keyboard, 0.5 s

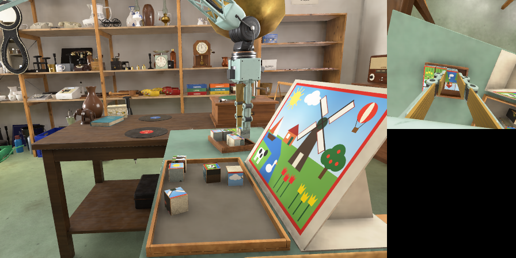R 188 212 956, 1 100 0, 22 0 -98, 39. Camera 307, -1 24 97, 100 3 0

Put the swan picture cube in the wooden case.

> a1 f12 x9
